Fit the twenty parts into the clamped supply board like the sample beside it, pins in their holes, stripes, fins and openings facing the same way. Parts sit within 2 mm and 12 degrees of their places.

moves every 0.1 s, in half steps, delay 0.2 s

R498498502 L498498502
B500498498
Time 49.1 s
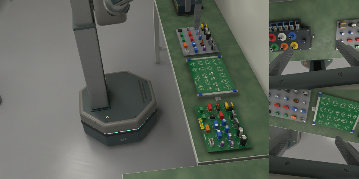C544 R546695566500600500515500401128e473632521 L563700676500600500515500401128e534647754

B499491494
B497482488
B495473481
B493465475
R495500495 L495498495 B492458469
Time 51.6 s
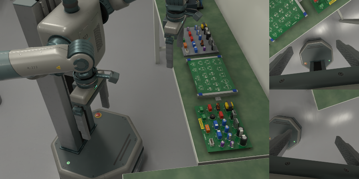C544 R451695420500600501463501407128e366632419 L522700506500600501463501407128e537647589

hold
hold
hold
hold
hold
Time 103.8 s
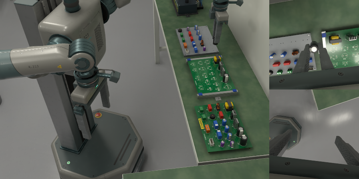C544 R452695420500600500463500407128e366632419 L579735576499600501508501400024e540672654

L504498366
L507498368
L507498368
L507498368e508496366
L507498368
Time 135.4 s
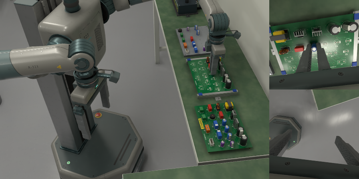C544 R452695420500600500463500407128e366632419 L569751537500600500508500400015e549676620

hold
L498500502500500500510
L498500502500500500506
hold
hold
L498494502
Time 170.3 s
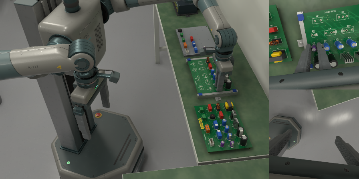C544 R452695420500600500463500407128e366632419 L571752511500600500492500600018e546671592

L498466502e495482495
L498446502e492470499
L497440510
L496450527
L489470554500500500518
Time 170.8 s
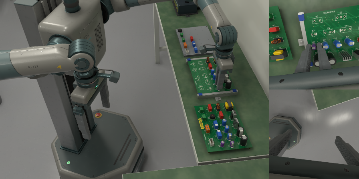C544 R452695420500600500463500407128e366632419 L571748511500600500492500600018e546668592

L485484587
L481494616
L477496632
L474498639
L474498639
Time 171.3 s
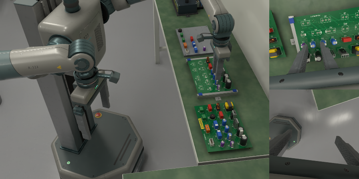C544 R452695420500600500463500407128e366632419 L569742523501600500492500600036e546663605

L474498639
L474498639e477498628
L474500641e469502631
L474498641e463506630
L474500639e458514627
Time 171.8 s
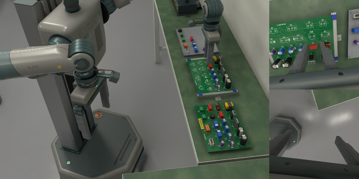C544 R451695420500600500463500407128e366632419 L564742552501600500492500600036e544662634

L474498639e452518625
L474500639e446522622
L474500639e440528621
L474500637e433532618
L474502635e428536613
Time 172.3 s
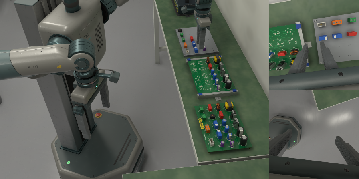C544 R452695420500600500463500407128e366632419 L559742581501600500492501600036e534665662

L477512618e436538593
L482528591e451538569
L490534558e469530542
L494530531
L498520512
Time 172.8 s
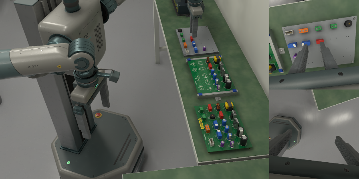C544 R451695421500600500463500407128e366632419 L555744606500600499492501600036e520672685

hold
hold
hold
hold
hold
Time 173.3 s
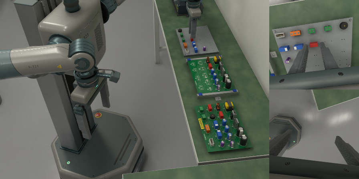C544 R452695421500600500463500407128e366632419 L554748610500600500492500600036e518675687

hold
L498498498
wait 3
L500508500
L498518500
L498528500
L498528500
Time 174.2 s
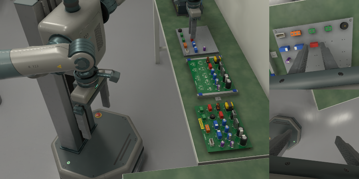C544 R452695421500600500463500407128e366632419 L554748610500600500492500600036e518675687

L498524500
L498518500
hold
hold
hold
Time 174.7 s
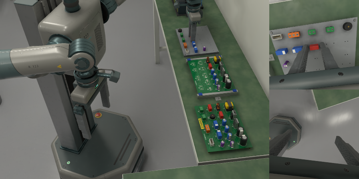C544 R452695421500600500463500407128e366632419 L554754610500600500492500600036e519677687

L498498500500500500464
hold
hold
hold
hold
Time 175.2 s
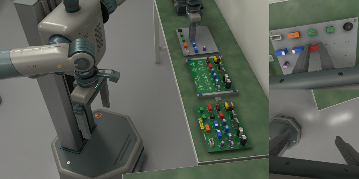C544 R452695421500600500463500407128e366632419 L554754610500600500492500600025e519677687

hold
L498490500
L500478500
L501454492
L501434476
L502428443e530452454
L506438410e550446425
L509458384e565446398
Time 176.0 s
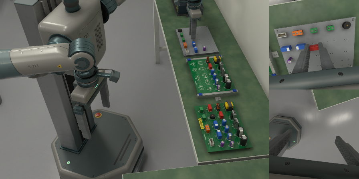C544 R452695421500600500463500407128e366632419 L554747608500600500492500600025e520675686

L509478370e568454388
L510492363e567464380
L508498364e562472375
L508504364e556480373
L509512370e548488379
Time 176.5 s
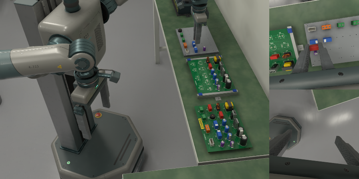C544 R452695420500600500463500407128e367632419 L557740583500600501492499600025e532664666

L506528394
L506540425
L503540459
L500530484
L500516498
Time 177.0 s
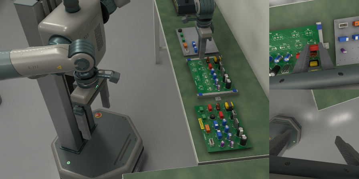C544 R452695420500600500463500407128e366632419 L558745560500600501492499600025e542662643

hold
hold
L498500502
hold
hold
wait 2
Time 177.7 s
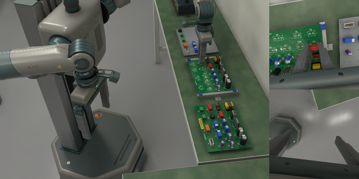C544 R451695420500600500463500407128e366632419 L559748558500600500492500600025e543665640

L499498504
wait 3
L498502502
L498506502
L498508502
L498508502
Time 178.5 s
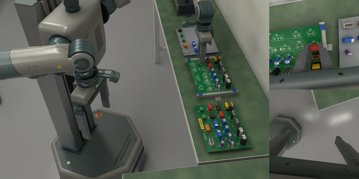C544 R452695420500600500463500407128e366632419 L558749559500600500492500600025e543665641

hold
L500504502
hold
L500502502
L498504502
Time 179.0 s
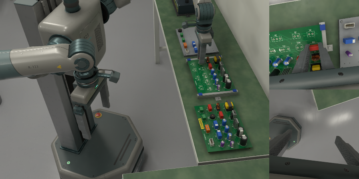C544 R452695420500600500463500407128e366632419 L559750559500600500492500600025e543665641

L498506502
L498508502
L498508502
hold
hold
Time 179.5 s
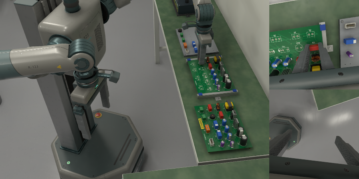C544 R451695420500600500463500407128e366632419 L559752559500600500492500600025e543666641

hold
L498500502500500500510
L498500502500500500506
hold
hold
L498492500
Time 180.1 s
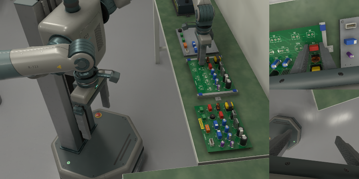C544 R452695420500600500463500407128e366632419 L558752559500600500491500600031e543667641

L498484500
L499470504
L497454508
L494450529
L487460556
L479476586e470496581
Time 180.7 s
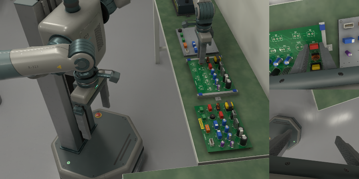C544 R452695420500600500463500407128e366632419 L558748559500600500492500600031e543665641

L474488606e461502600
L472494619e452510611
L470498625e447520614
L468500625e441526615
L468500625e435530614
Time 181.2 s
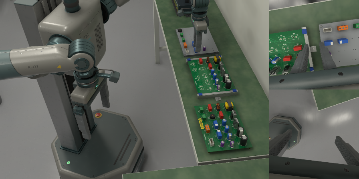C544 R451695420500600500463500407128e366632419 L555743576501600500492500600031e536664658

L468500625
L468500625
L468498623
L468498623
L468500623
